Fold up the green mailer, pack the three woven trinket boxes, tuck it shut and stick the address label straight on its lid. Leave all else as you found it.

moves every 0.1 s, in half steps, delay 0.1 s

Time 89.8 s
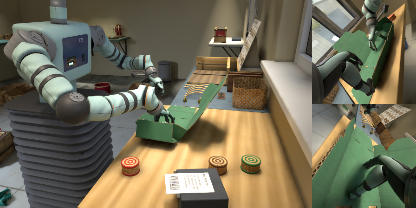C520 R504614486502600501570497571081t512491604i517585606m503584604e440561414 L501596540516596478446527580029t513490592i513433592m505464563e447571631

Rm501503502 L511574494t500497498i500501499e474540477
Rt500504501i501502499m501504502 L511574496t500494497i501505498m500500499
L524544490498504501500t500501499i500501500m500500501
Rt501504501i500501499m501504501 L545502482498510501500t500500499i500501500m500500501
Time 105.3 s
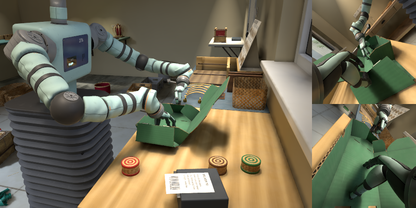C520 R505614479502600502569497572079t511492604i518582606m503585604e438559410 L523603521493591460518541590005t513473587i516448587m505463559e477568605

Rt501506502i500501500m501499501 L490538474478500505500t501518503m500500503
Rt501505502 L493526485486500502500t502512502
Rt502505501i500501500m501499501 L498510494t501507501
hold
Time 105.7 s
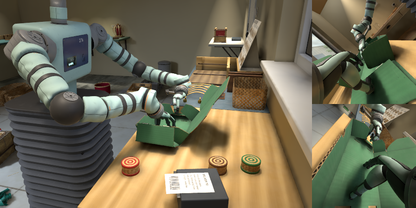C520 R505614479502600502569497572080t511492604i517582606m502585604e438559410 L520609515490584447516554583026t514489591i514436591m505464562e473576599

Rt501507502i500499500m501498501 L501498502t501502500
Rt501506502i500501500m501499501 L507482517512500498500t501500499
Rt502505502 L513468534523500495500t501499499
Ri500503499m501500501 L513472542527500493500t501498499
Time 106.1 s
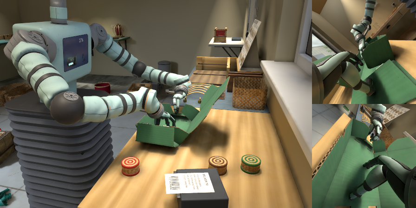C520 R505614479502600502569497572079t511491604i517581607m502585604e438559410 L521608517491586450517551584028t515491591i514436591m505464562e474575600

Rt501508502i501500500m501499501 L513484546530502495500t500497499e522450531
Rt501509502i500499500m501498501 L511496543530504495500t501497499
L508502539530504495500t499497499
Rt502508502 L505504536530504495500t498498500
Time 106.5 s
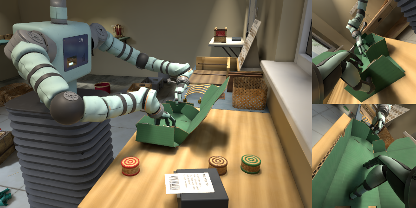C520 R505614479502600502569497572079t511491604i517581607m502585604e438559410 L523605527495595470520530593025t515488590i514436591m505464562e478565607

Rt502507502i500502499m501499501 L505506534529506493500
Rt502506502 L505504522520504496500t499499501
Rt502505501i501503499m501500501
L500498500
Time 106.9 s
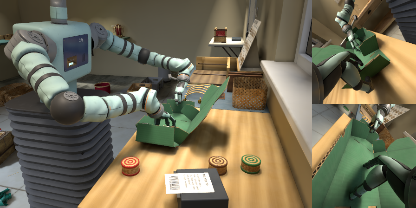C520 R505614479502600502569497572079t511491604i517581607m502585604e438559410 L525607534498599489524511597023t514486590i514436591m505464562e481559609

Rt502508502i500501499m501499501
Rt501507502i500502499 Lt500498500i500502501
Rt501506502m501500501 Lt500496500i500505501
Rt502505502i501503499 Lt500496500i500505500
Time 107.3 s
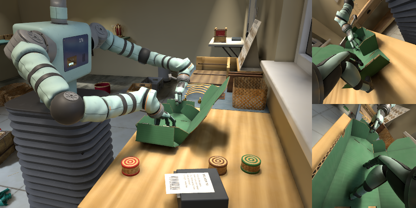C520 R505614479502600502569497572079t511491603i517581607m502585604e438559410 L525607535498599490524510597022t514484591i514437592m505464562e481559609

Li500505500
Lt501497500i501505500
Rt501509502i500501500m501499501 Li501505500
Rm501498501 Lt501497500i501505500
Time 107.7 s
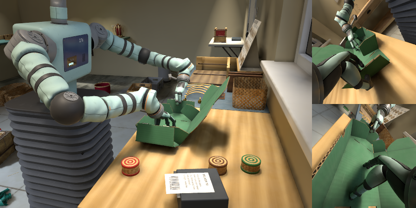C520 R505614479502600502569497572079t511491604i517581607m502585604e438559410 L525607535498599490524510597014t514480591i514444592m505464562e481559609

Lt500497500i500505500
Rt502507502m501499501 Lt500497500i500505500
Rt502506502i500501500 Lt500497500i500505500
Rt502505501i500502499 Lt500496500i501505500
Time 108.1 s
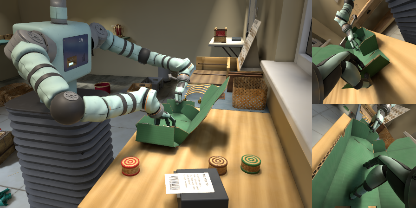C520 R505614479502600501569497572080t511491604i517582606m502585604e438559410 L525607535498599490524510597008t515477591i515449592m505464562e481559609

Rt502504501m501500501 Lt500496500i501505500
Rt502508502i501500500m501499501 Lt500496500i501505500
Rt502507502 Li500505499
Rt502506502i500502499
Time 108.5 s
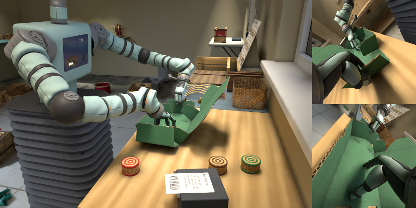C520 R505614479502600502569497572080t511491603i517581607m502585604e438559410 L525607535498599490524510597001t515473591i516455592m505464562e481559609

Rt501505501i500503499m501500501 Lt500498498i500503498
Rt501504501 Lt501493495i502506495m500500498
Rt502505501 Lt501487492i502510492m500500497
Rt502507502i500501499m501499501 L499498498502500499500t502487492i503511492
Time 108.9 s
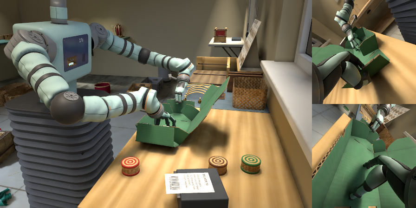C520 R505614479502600502569497572080t511491603i517581607m502585604e438559410 L525607535498599490524510597000t515471590i516458590m505463561e481559609

Rt502506502i501502499 L497486490513500496500t502485492i503512492m500500497
Rt502505502m501500501 L493472483527500493500t502485493
Ri501503499 L491468480533500492500m500500497
L492470475535500491500t502485492
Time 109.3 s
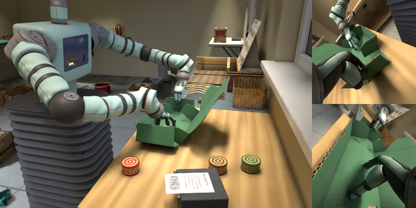C520 R505614479502600502569497572079t511491604i517581607m502585604e438559410 L524603533501600504524496597000t515471590i516459590m505463559e484555608

Rt501509502i500501499m501499501 L492472473535500491500
L492476473535500491500i503512491m500500498
L491478471533498492500
Ri500501500 L490480469533498492500
